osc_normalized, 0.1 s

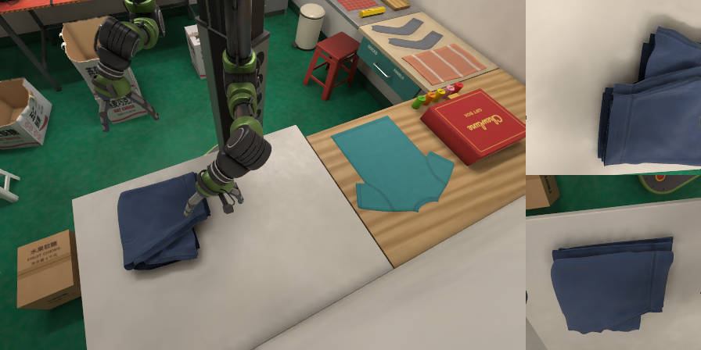R 338 -16 263, 11 22 -97, -90 45 0, 126, tips 0 -75 146, 12 74 147, -12 74 147. L 363 370 233, 13 -6 -99, 88 -45 14, 126, tips 0 75 145, 12 -74 146, -12 -74 146. Base. Camera 504 617 865, -41 -28 -87, -63 77 5

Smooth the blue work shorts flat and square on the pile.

[0.000, 0.000, 0.000, 0.000, 0.000, 0.000, -1.00, 0.000, 0.000, 0.000, 0.000, 0.000, 0.000, 0.000, 0.000, 0.000, 0.000, 0.000, 0.000, 0.000, 0.000, 0.000, -1.00, 0.000, 0.000, 0.000, 0.000, 0.000, 0.000, 0.000, 0.000, 0.000, 0.000, 0.000, 0.000]
